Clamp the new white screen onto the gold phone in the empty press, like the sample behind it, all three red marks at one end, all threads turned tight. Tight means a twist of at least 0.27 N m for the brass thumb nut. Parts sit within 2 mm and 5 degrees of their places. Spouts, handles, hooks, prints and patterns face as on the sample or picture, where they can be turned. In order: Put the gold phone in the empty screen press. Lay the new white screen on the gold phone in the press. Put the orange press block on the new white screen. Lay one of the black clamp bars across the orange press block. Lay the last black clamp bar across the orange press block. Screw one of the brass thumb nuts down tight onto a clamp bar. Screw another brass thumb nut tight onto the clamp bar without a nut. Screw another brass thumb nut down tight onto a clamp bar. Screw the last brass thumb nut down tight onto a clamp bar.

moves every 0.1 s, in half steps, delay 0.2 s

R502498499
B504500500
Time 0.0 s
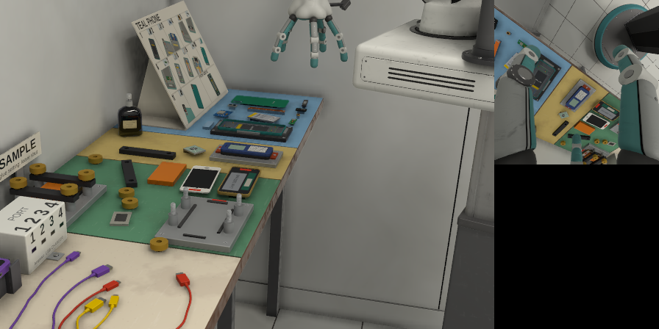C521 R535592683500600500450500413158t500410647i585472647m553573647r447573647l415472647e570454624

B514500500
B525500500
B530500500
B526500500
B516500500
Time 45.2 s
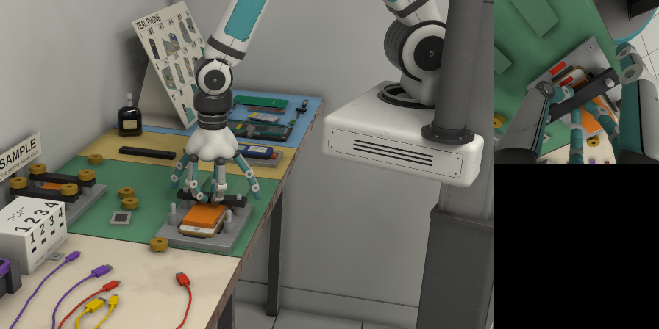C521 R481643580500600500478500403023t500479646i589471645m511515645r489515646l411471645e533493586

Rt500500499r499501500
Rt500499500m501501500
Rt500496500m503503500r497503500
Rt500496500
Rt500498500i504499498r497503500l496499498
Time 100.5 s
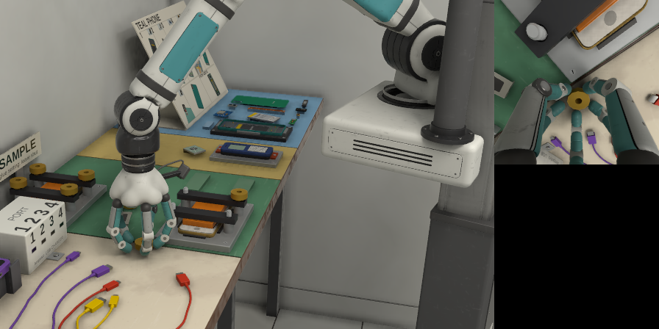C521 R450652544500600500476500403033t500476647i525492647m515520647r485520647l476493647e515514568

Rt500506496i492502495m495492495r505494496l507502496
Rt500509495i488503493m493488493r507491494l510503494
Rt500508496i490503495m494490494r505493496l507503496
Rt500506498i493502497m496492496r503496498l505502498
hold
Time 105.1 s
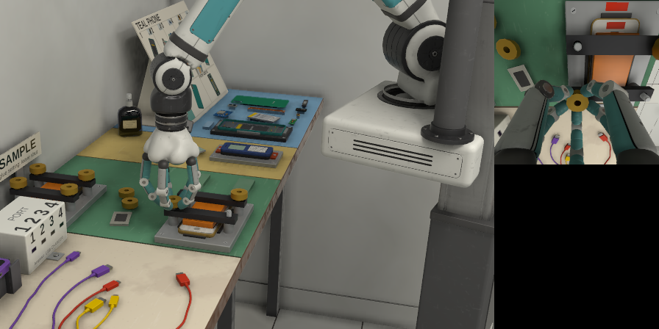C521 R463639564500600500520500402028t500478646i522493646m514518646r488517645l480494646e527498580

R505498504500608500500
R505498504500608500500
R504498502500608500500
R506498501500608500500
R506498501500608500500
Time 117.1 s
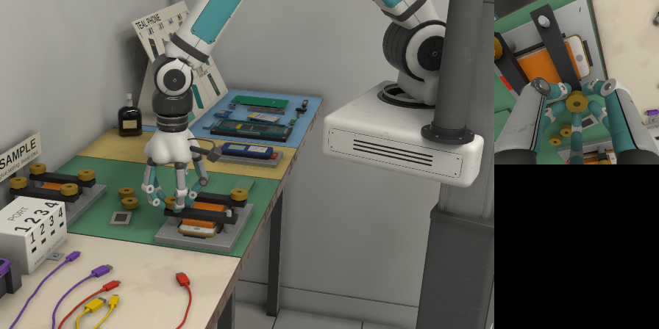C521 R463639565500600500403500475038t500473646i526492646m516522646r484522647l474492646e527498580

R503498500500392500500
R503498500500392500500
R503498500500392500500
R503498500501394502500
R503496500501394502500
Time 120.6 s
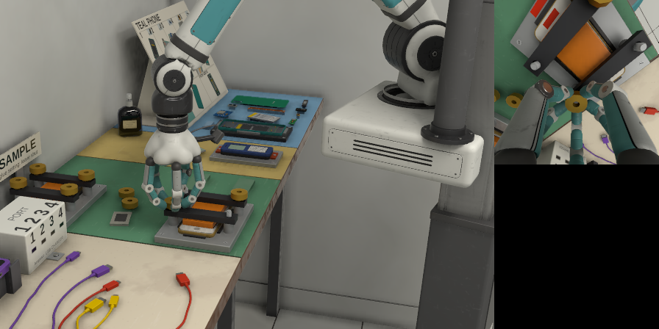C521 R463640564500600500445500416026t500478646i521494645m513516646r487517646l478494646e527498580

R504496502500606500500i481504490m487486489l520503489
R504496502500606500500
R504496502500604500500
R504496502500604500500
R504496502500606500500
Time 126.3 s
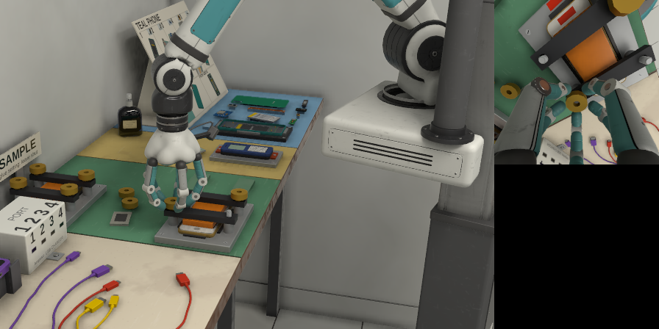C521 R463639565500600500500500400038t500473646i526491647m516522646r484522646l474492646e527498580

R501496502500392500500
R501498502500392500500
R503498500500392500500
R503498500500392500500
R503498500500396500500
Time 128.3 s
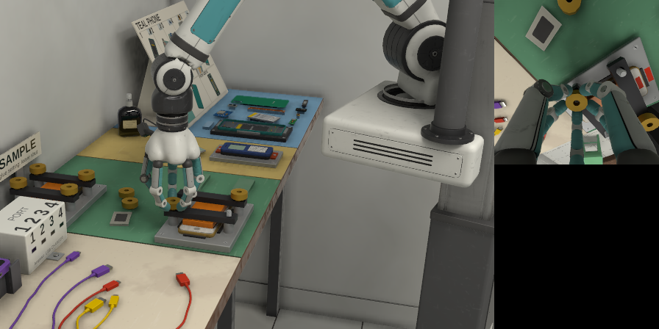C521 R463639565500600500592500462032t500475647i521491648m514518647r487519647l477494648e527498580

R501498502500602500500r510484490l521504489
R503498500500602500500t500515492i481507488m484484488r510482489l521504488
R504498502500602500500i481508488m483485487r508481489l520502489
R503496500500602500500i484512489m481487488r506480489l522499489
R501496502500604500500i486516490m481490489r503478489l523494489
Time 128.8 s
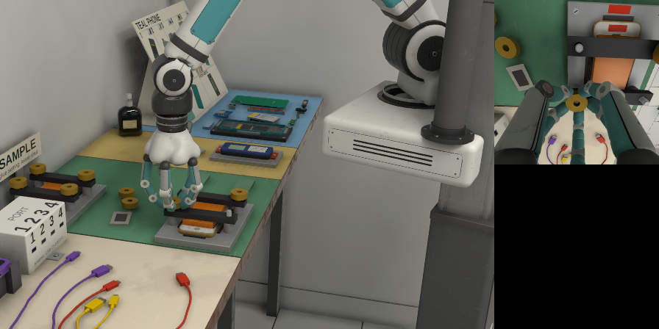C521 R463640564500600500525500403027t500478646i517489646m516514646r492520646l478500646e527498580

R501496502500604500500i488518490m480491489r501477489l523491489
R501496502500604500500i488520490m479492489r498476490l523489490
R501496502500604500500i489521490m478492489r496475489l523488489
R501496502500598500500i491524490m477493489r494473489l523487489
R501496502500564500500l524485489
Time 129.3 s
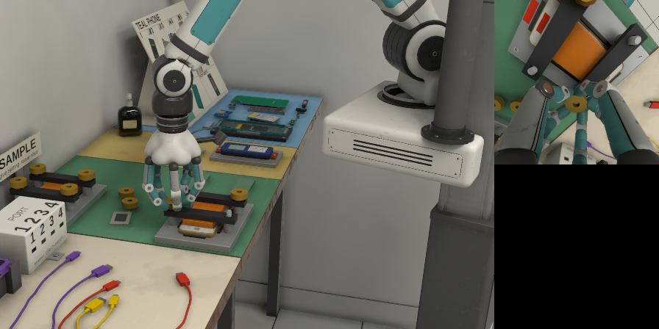C521 R463640564500600500437500422027t500479646i515486645m517512645r497522645l478502645e527498580

R501494502500528500500t501514492m475495489l524484489
hold
hold
R501496502498492501500t501511494i492517493m482495492r495479493l520490492
R501496502498476501500t500504498i497504498m494498498r500494498l506498498
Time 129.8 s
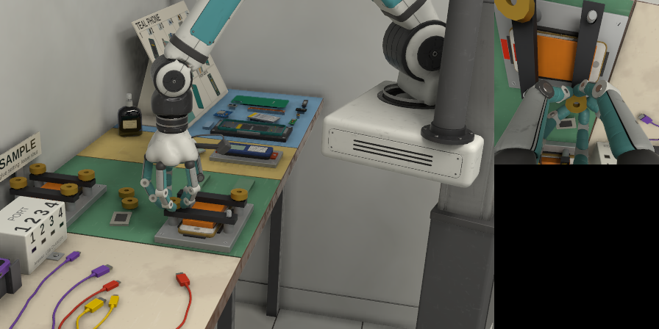C521 R463640564501600500415501448027t500479646i514485645m517511645r499523644l478502645e527498580

R501494502498472501500t500499500i500499500m501500500r500501500l500501500
R501496502501472502500i501500500m501500500l499500500
R501496502501472502500t500499500i501500500m500500499r500501500
R501492502500474500500t500499500m500500499r499501500l499500500
R502474503500484500500t500497499i502499499m501502499r498502499l497499499
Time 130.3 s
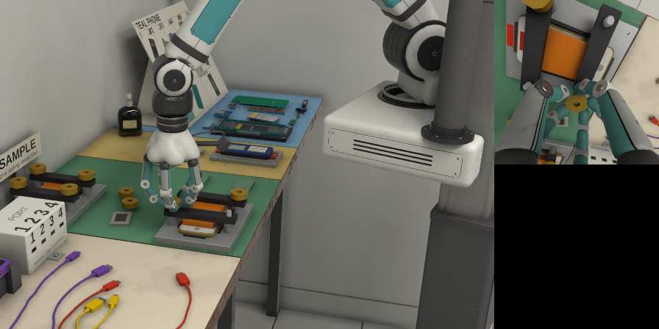C521 R463640564500600500429500430031t500477646i516484645m519513645r498524645l476502646e527498580

R499458506500488500500t500493500i509500500m502507500r492504501l494495500
R487456517500466500500t500490501i515502501m503513501r487505502l491491501
R473464530500436500500t500489501i516503502m503514502r484506502l490490501
R463478540500418500500m502511501r488504501l493492501
R459492545500410500500i506502501m501506501r492502501
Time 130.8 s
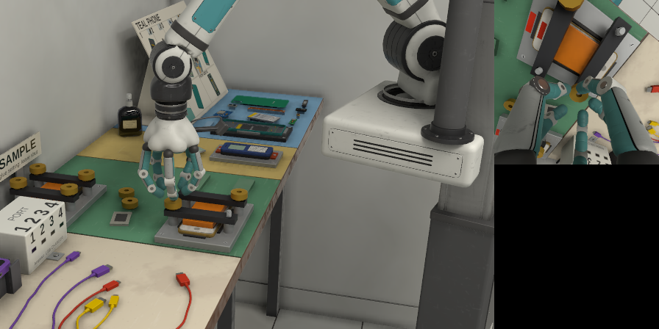C521 R461632567500600500450500413045t500469646i526486646m521521645r489528646l470495646e530495582

R459498545500406500500i503501500
R459498545500406500500i502501500l499499500
R459498545501406502500m500501500r499500500
R459500545501406502500l500499500
R459504545501406502500l500499500
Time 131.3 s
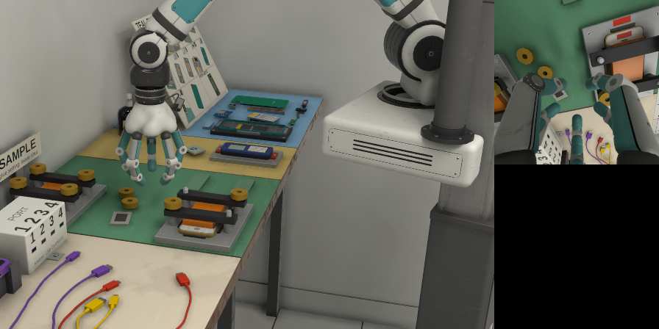C521 R449630579500600500531500405058t500463646i535488647m522529647r479530647l465489646e524499587

R461514544500410500500
R472534533500432500500
R484552519501462502500
R496556508501484502500
R501546502
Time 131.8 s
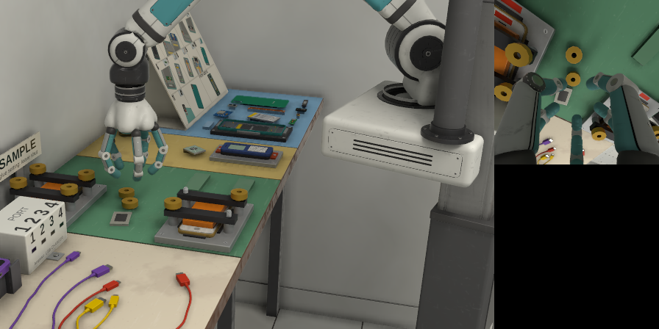C521 R439636589501600500587499450058t500463646i535488647m522530647r479530647l465489646e516507591

R503528500
R503510500
R503500500
hold
hold
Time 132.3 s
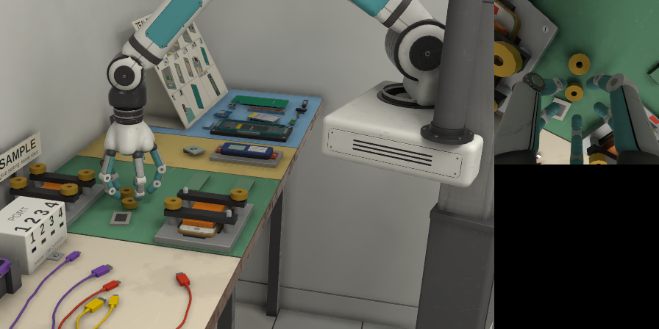C521 R439645589500600500589500454058t500463646i535488647m522530647r478530647l465489646e513511591

R503508500
R503524500
R503532500
R503528500
R503516500
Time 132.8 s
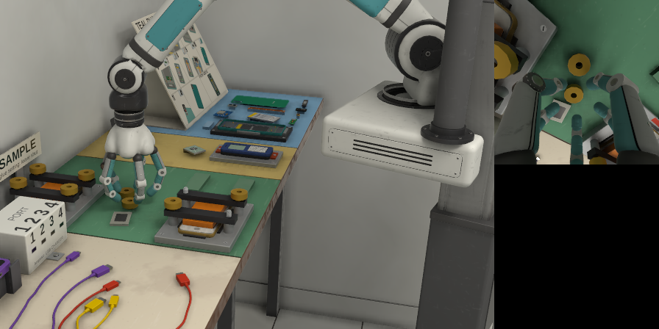C521 R439648589500600500589500454058t500463646i535488647m522530647r478530647l465489646e511514591

R503506500
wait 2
Rt500502500i498501500m498498500r501498500l502501500
Rt500506500i494502500m496496500r503495500l505502500
Rt500509500i491503500m494493500r505492500l508503500
Rt500511500i489504500m493491500r507491500l510503500
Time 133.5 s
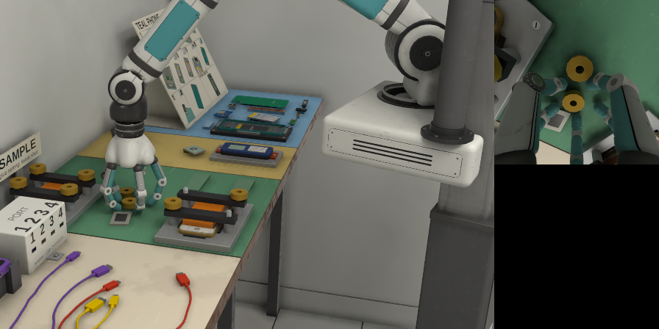C521 R439652589500600500589500454057t500464646i535489647m522529647r479530647l465489646e510515591

Rt500511500i489504500m493490500r507490500l511503500
Rt500502499i497501499m498497499r502497499l503501499
Rt500505498i493502497m496494497r505494497l507502497
Rt500506497i491503495m495493495r506492495l510503495
Rt500507497l509503496
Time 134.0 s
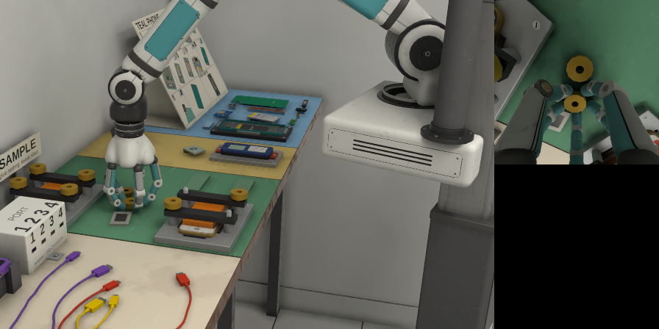C521 R439652589500600500589500454033t500475646i523493646m514519646r486520647l476492646e510515591

Rt500504498i495502498m498497498r503494497l506502498
hold
hold
R503476500
R503452500
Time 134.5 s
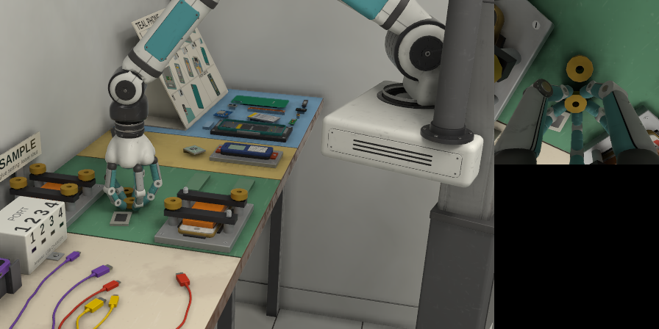C521 R439652589500600500589500454029t500477646i521493645m512517644r487519646l478493646e510515591

R503434500
R507428500500498500500t500505498i494502497m498496498r503493496l506502497
R525432497500492500500i493502497m497495498r503492496l508502496
R547442493500484500500t500506497i492503496m496494497r504491495
R575464487500474500500t500507497r504490496l509503496
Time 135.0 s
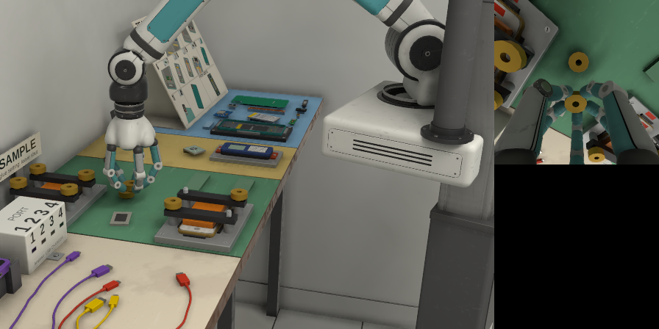C521 R440638589499600500589501455029t500477646i521493645m513517644r487519646l478493646e517505591

R597484483500466500500i492503496
R604498483499462498500
R594502485499466498500r504491495
R564512490499478498500
R535520494500488500500
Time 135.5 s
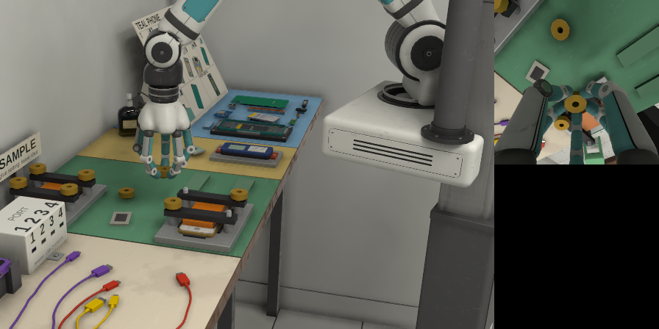C521 R462632585499600500598500481028t500477646i520493645m512517644r487519646l478493645e532493590

R514518499
hold
hold
R503496500
hold
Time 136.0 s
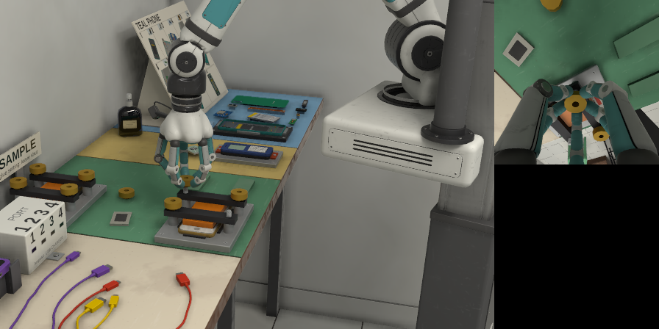C521 R468636584500600500599500489028t500477646i520493645m512517644r487519645l478493645e532493589

hold
R502504499
R502512499
R500516500
R501514502
R503508500
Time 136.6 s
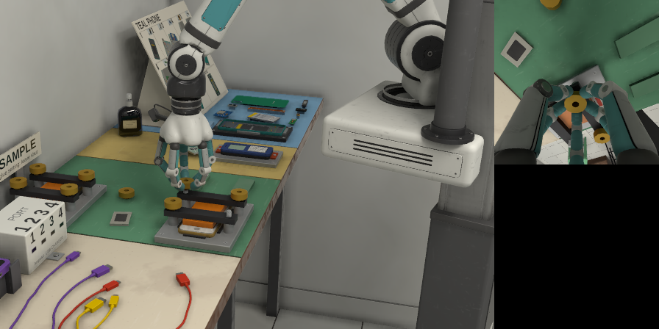C521 R468638584500600500599500489028t500477646i520493645m512517644r487519645l478493645e530494589

hold
hold
R503500500500544500500
R504500499500588500500
R504500499500608500500
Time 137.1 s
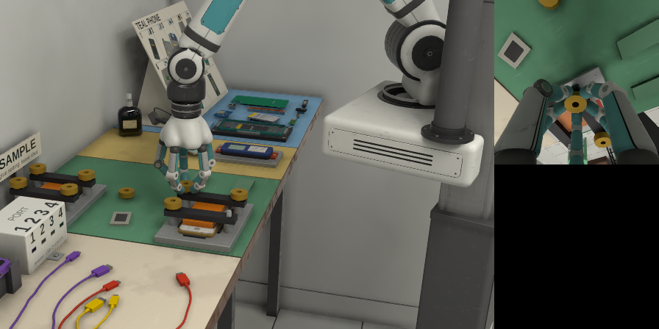C521 R468639584500600500597500477028t500477645i520493645m512517644r487519645l478493646e529495589

R504500499500610500500m497495498r503490496l510503495
R504500499498610501500
R503500500498610501500
R503500500500610500500
R502500499499610498500
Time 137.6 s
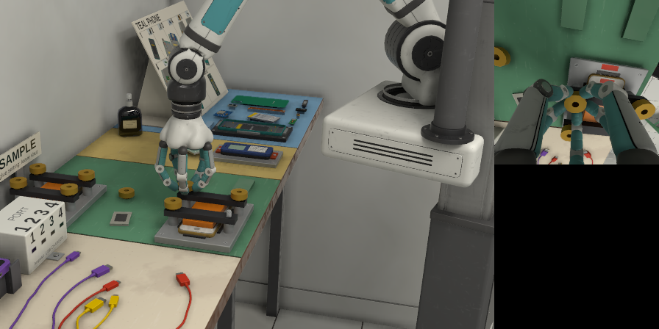C521 R468639584499600500534500406028t500477645i520493645m512517644r487519646l478493645e530495589

R502500499500610500500
R503500500500610500500
R503500500498610501500
R501500502498610501500
R501500502500610500500
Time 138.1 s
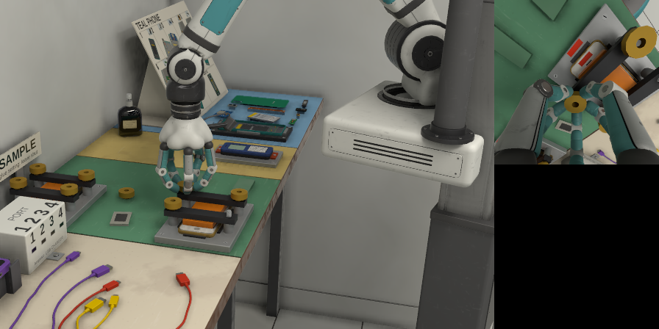C521 R468639583500600500439500420028t500477645i520493645m512517644r487519646l478493645e529495589

R501500502500610500500
R501500502500610500500
R501500502500610500500
R501500502500610500500
R502500503500610500500i493502497r504489495l510504495
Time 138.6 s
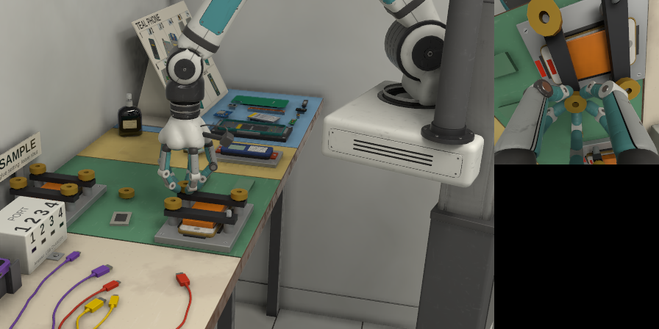C521 R467639583500600500400500508028t500477645i520494645m512517645r487519646l478493645e529495589

R502500503500610500500
R502500503500610500500
R504500502500610500500
R504500502500610500500
R504500502500610500500
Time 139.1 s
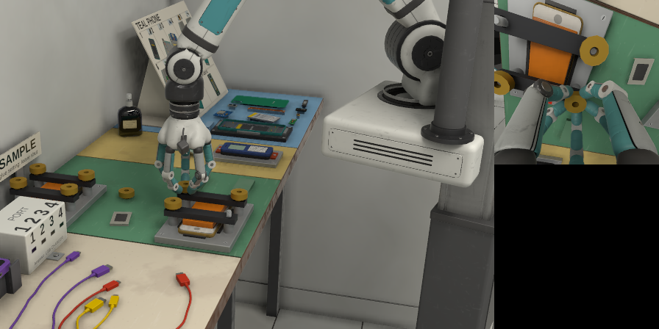C521 R467639584500600500453500588028t500477645i520493645m512517645r487519646l478493645e529495589

R504498502500612500500
R504498502500612500500
R504500502500610500500
R506498501500608500500
R506498501500608500500
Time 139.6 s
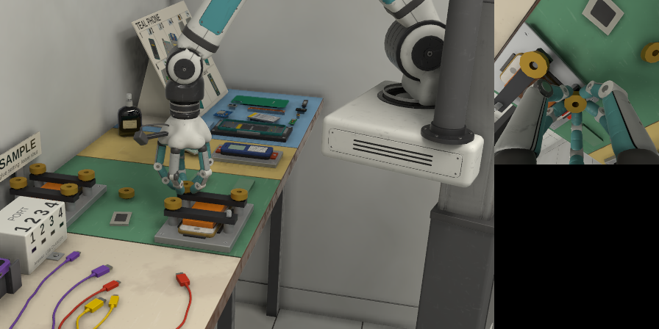C521 R467639584500600500551500586028t500477645i520493645m512517645r487519646l478493645e529495589

R506500501500608500500
R506498501500580500500
R503498500500538500500
hold
hold
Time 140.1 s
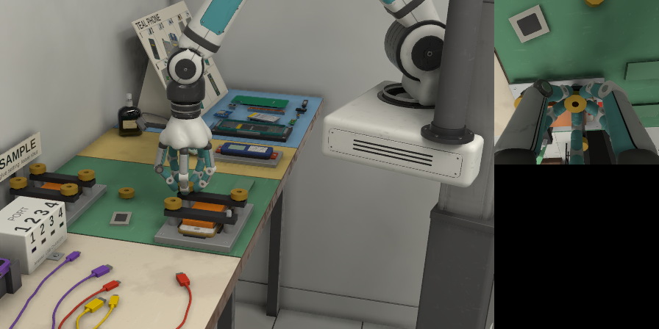C521 R468639584500600500596500527028t500477646i520493645m512517645r487518646l478493645e529495589

Ri494503498m497496498r503490495l510503495
R503500500500498500500t500503499i497501499m499498499r501495498l505502498
R503500498500496500500t500499500i499500500m500499500r500500501l500501500
R503500498500494500500i501500500m501500500r500501500l499500500
R503500498500484500500t500499500m500501500r499501500
R502500499500450500500t500499500i501500500m501501500l499500500
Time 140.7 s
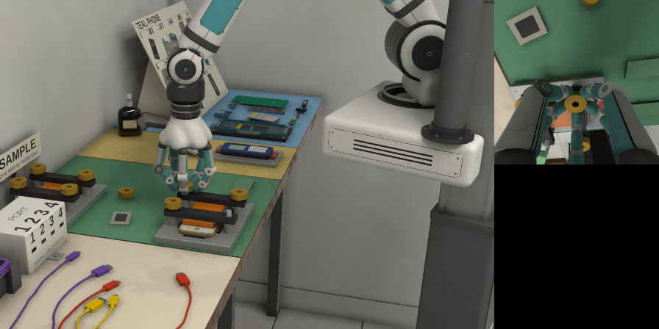C521 R468639584500600501596500529030t500476646i521493645m513517645r487519646l477493646e529495589

R503498500498414501500l499500500
R503498500498396501500i500499499
R501496502500392500500m500499499
R503498500500392500500m500499499
R503498500500392500500i498499499
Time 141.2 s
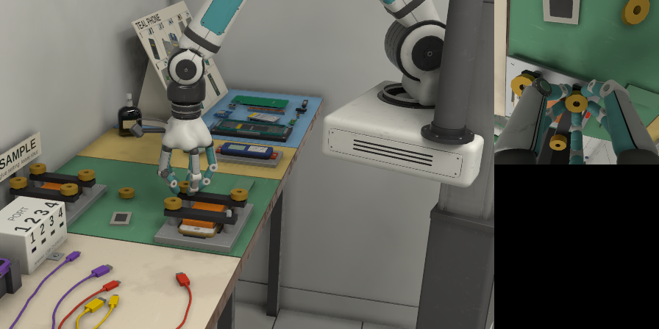C521 R468640584499600500559500581033t500475646i524493646m514519645r486520646l476493646e529495589

R503498500500392500500i499500500
R503498500500392500500
R503498500500392500500
R503498500500392500500
R503498500500394500500
